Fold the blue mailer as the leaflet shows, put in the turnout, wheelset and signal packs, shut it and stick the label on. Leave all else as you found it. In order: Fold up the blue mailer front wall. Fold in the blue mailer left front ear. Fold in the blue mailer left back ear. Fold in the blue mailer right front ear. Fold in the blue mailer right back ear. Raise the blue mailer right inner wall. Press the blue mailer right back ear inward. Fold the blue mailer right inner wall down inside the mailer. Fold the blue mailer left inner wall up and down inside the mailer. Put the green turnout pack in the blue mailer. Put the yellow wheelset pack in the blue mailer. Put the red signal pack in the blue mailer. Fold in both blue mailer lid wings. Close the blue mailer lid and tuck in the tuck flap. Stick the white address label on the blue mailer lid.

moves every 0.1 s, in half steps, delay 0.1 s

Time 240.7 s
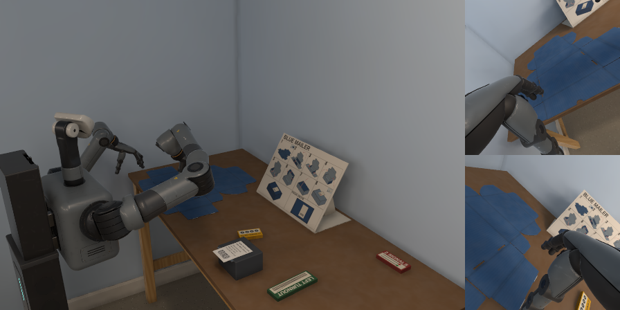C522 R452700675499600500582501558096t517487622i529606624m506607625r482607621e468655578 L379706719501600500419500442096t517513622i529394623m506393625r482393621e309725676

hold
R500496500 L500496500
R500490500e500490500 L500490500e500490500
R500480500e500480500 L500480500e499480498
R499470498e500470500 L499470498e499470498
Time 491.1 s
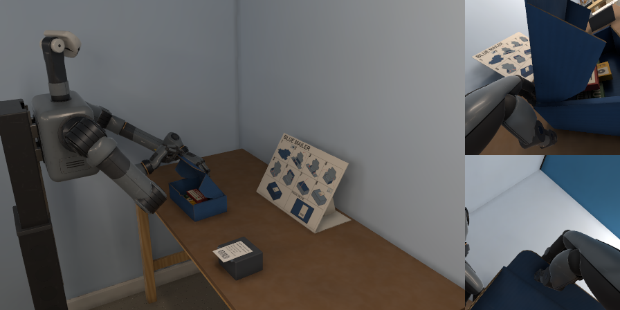C522 R438682698582532547527405516000t516538624i524552625m506552624r487540560e425676590 L455727726519596481413526541055t516489624i527417625m506417625r487460567e347651740

R499506498517500467500
R496508498519500465500r500501499
R495510496517500467500e496496534
R495512496515500471500e493496533
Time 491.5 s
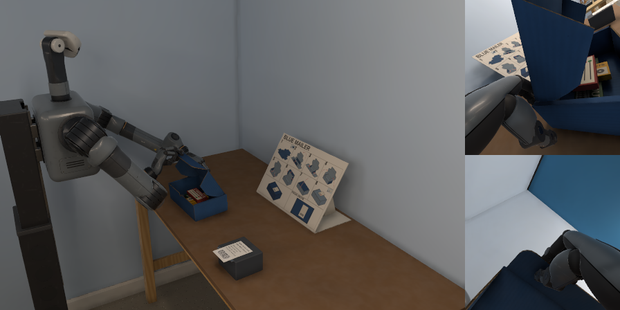C522 R438683699586507550506400503000t516538624i524552625m506552624r487540558e425675594 L455727726519596481413526541055t516489624i527417625m506417625r487460567e347651740

R497508500511500481500r500501499
Li500501500
hold
R500498497
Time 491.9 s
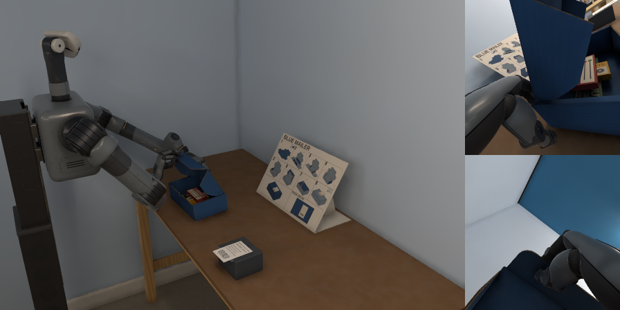C522 R438684698586492550493400495000t516538624i524552625m506552624r487542557e424675599 L455727726519596481413526541055t516489624i527417625m506417625r487460567e347651740

hold
R500500500 Li500502500
R495510496
R490522493498500501500
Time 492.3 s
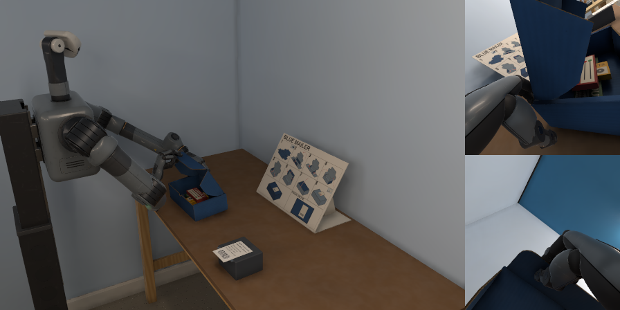C522 R438684698586492550493400496000t516538624i524552625m506552624r487542557e424675598 L455727726519596481413526541055t516489624i527417625m506417625r487460567e347652740

R487526493491500512500
R487524493486500521500
R491522494483500528500t506531484i498478490r500501499
R496518498483500528500
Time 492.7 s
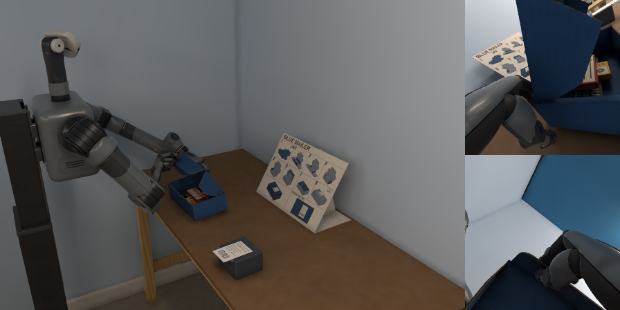C522 R436688697587501550501400500000t516539623i524553626m506553624r487542557e423677596 L455727726519596481413526542055t516489624i527418625m506417625r487460567e347652740

R500510500489500519500
hold
R504504502 Li500500501
hold
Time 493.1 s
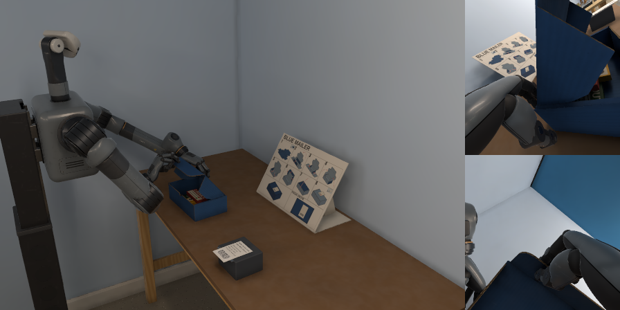C522 R434690696585516550513401508000t516539623i524552626m506553624r486543556e422678592 L455727726519596481413526541055t516489624i527418625m506417625r487460567e347652740

R504506502498500504500t504524489i499484493m500490495
R500514500496502508500t501509497i500494498m500497498
R499524498493502510500t500499500i500501500m500501500 Li500500499
R500530500494500509500t500499500i500501500m500501500
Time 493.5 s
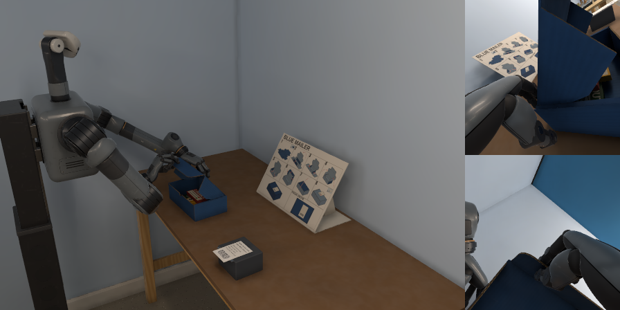C522 R434691696585519549517402509000t516538623i524553626m506553624r486543556e422678592 L455727726519596481413526541055t516489624i527418626m506417625r487460567e347651740

R504532502495500506500t500499500i500501500m500502500
R507532502495500506500t500498500i500501500m500502500
R511532504494500509500t500495499i501505499m500505500r500499502 L500500500i500502500
R512532506494500509500t501490499i501512498m500510500r500499505
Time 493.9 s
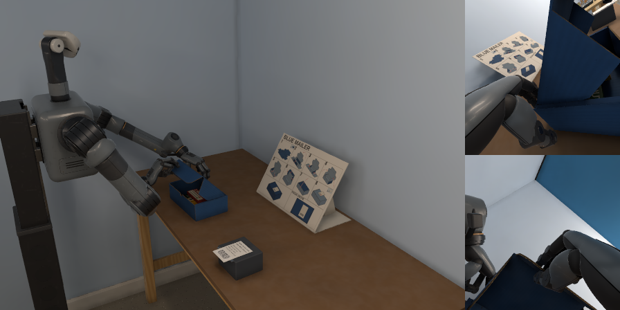C522 R433697696584524549521403512008t516534624i524559627m506559624r486543556e420680591 L455727726519596481412525541056t516489624i527416625m506417625r487460567e347651740

R513532507493500508500t501488499i501515498m500513500r500499505
R516530508495500506500t501489500i501511497m500511500r500499505
R516524508496500508500t500497500i501507497m500507500r500499505 Li500503500
Rt500502501i500502498r500499505 Li500504500
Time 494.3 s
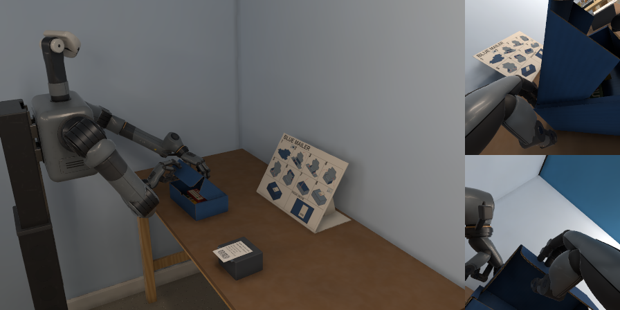C522 R435702696583528548524404514035t517522623i526573624m506574624r487541562e418681591 L455727727519596481412525541056t516489624i527416625m506417625r487460567e347651740

Ri500499499m500499501
Ri500496501m500496501
Ri499495501m500494501r500500501
Ri499494501m500493501 Li500504500
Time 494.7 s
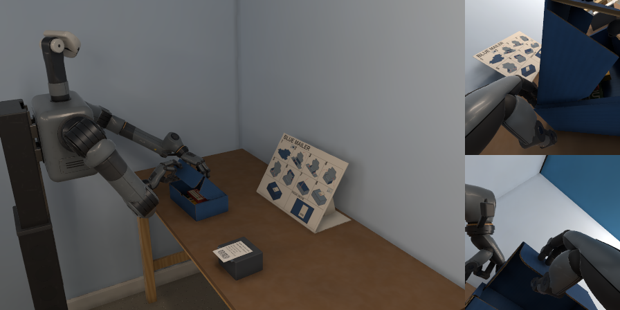C522 R435703697583530548526404515034t517525624i526574623m506576624r487540566e418681591 L455727726519596481412525541056t516489624i527417625m506417625r487460567e347651740

R507506502i499494501m500493501
Ri499494501m500493500
R507504502t500496500i500500501m500497500
R499474496495500506500t500490499i501507500m500504499e516494488 Li500504500
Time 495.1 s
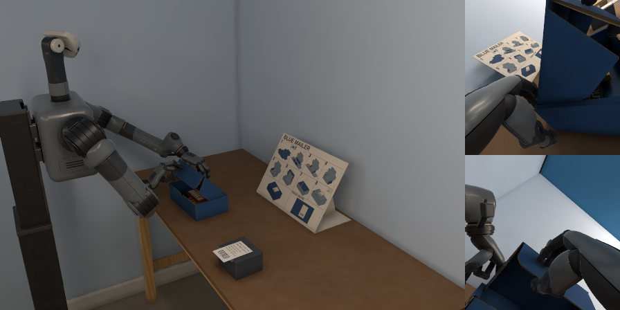C522 R435703697583529548526404514031t517524624i526570625m506573626r487540567e418681591 L455727726519596481412525541055t516489624i527417625m506417625r487460567e347651740

R489438489493502513500t500488499i501511500m500507499e524492472 Li500505500
R461428475493502513500t500492499i501511499m500508498e513498467
R434438463494500509500t500498500i501505500m500504500
R447438470491500514500i500500499m500501500 Li500501500
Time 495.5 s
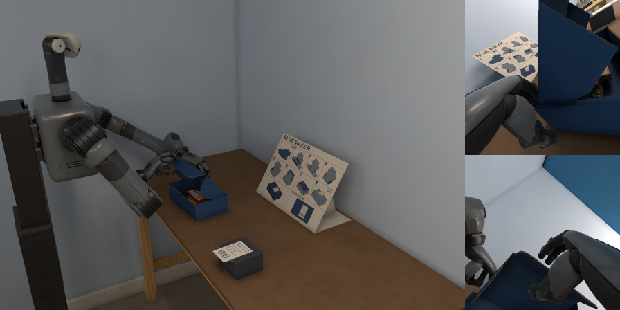C522 R429691693580538546533407519051t517513623i527581625m506580624r487540567e421680587 L455727726519596481413525541054t516489624i527420625m506417625r487460567e347652740

R486432491487500525500i500498500
R514430509482502532500m500499500 Li500499500
R528432517480502533500e502496516 Li500498499
R536440520482500532500e505494526 Li500497500
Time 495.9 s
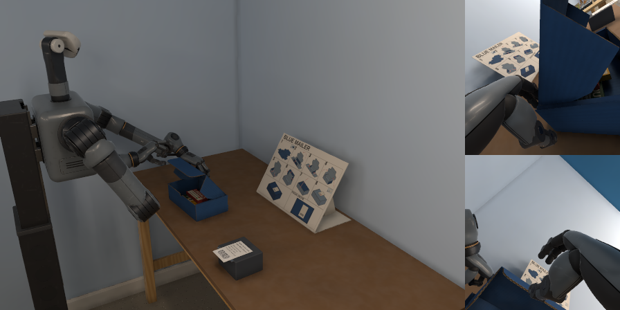C522 R427678691571557540550418529049t517514624i527580624m506580624r487540567e420681584 L455727726519596481413526542054t516489624i527420625m506417625r487460567e347652740

R544450524483500533500e506492534
R552472528483500533500
R557496532482500532500
R551524527482500532500
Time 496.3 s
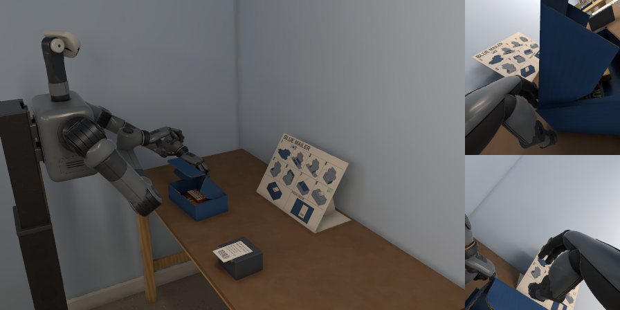C522 R436670697554578531568438539049t517514624i527579624m506579624r487540567e421679590 L455727726519596481413526542055t516489624i527418625m506417625r487460567e347651740

R535546519482500532500
R517540509489502521500
R507516502496502508500
hold
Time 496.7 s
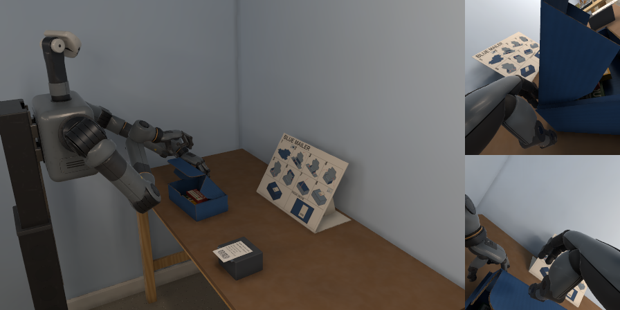C522 R442678700538590522578456545049t517514624i527579624m506579624r487540567e419679595 L455727726519596481413526542055t516489624i527418625m506417625r487460567e347651740

hold
R486530491500494500500 L490500500500494500500
R472560483500490500500e496514455 L483500501500488500500
R474562482498492504500 L486500501
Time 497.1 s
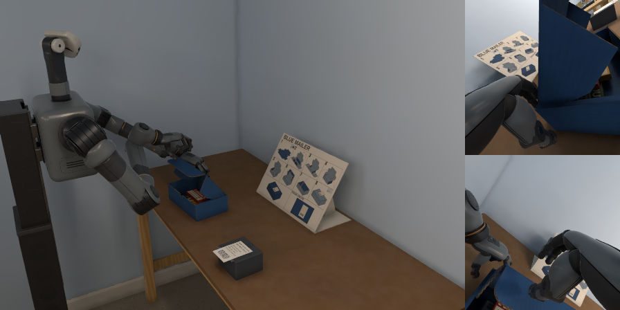C522 R440682699537590523577457547049t517514624i527579624m506579624r487540567e419680594 L454727726520596481411525539055t516489624i527418625m506417625r487460567e345651740

R483552488496496508500
R495560496493500510500
R505570504491500512500
R513558507496500505500
